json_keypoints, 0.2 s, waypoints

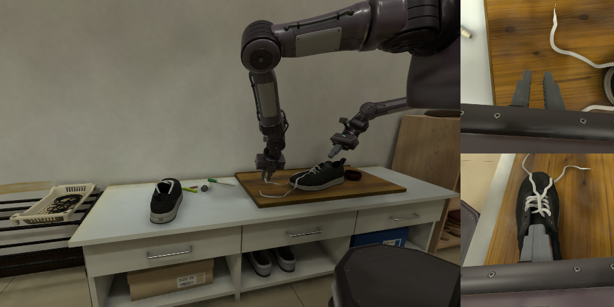R 496 4 556, -15 75 -64, 98 19 0, 0. L 491 326 475, 49 -8 -87, -18 -98 -1, 16. Base. Camera -331 704 808, 94 -25 -25, -25 -97 2
{"right": {"points": [513.4, -86.3, 633.1, 486.2, 2.2, 556.2, 505.8, 6.0, 556.1]}, "left": {"points": [432.4, 336.0, 579.3, 487.9, 308.7, 474.9, 494.6, 344.2, 475.4]}, "base": [0.0, 0.0, 0.000]}

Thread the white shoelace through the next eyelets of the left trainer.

{"right": {"points": [513.4, -86.3, 632.9, 486.0, 2.1, 555.9, 506.1, 6.0, 555.8]}, "left": {"points": [357.0, 357.6, 579.7, 425.7, 339.0, 481.4, 426.0, 375.2, 481.4]}, "base": [-0.1, -0.1, -0.001]}
